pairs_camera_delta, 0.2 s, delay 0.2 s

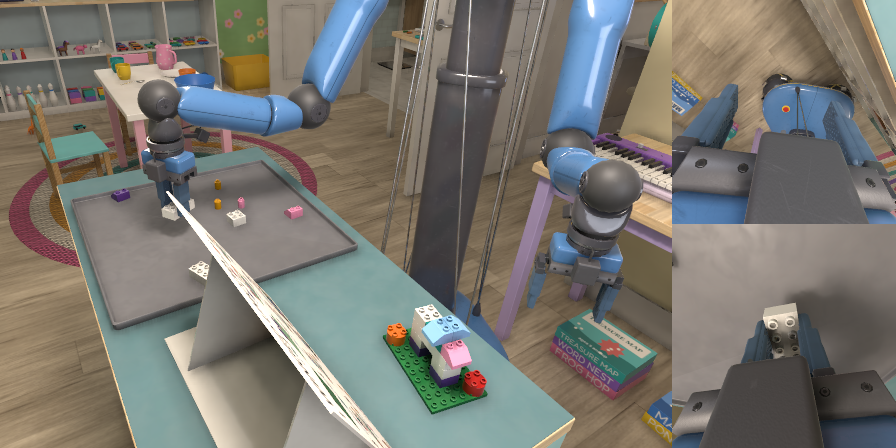R -333 -36 1010, -4 85 53, -91 -26 34, 30. L 381 135 812, -4 85 53, -96 -19 23, 94. Base. Camera 1394, 4 -85 -53

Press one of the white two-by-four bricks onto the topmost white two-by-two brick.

R: position x=+82 y=+21 z=-50 rotation rx=+0.3 ry=-6.8 rz=-4.4 grip=-30 | L: position x=+0 y=+0 z=+0
